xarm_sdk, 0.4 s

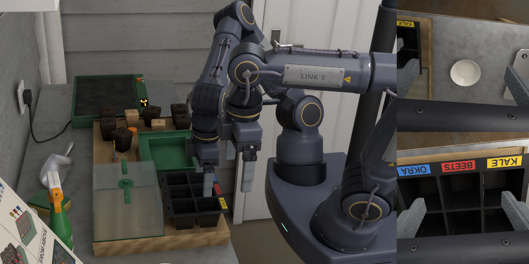R 396 12 129, 0 -1 -100, 2 100 0, 98. L 375 216 289, 0 0 -100, 0 100 0, 110. Camera 640 1012 822, -19 -86 -48, -98 20 4
right.set_servo_cartesian([396.1, 11.6, 128.5, -179.7, 0.2, 178.8])
right.set_gripper_position(754)
left.set_servo_cartesian([375.2, 215.8, 288.6, 180.0, -0.1, 180.0])
left.set_gripper_position(850)

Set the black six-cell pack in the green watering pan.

right.set_servo_cartesian([394.5, 9.0, 90.7, -180.2, 0.2, 178.8])
right.set_gripper_position(649)
left.set_servo_cartesian([375.3, 215.9, 288.5, 180.0, -0.1, 180.0])
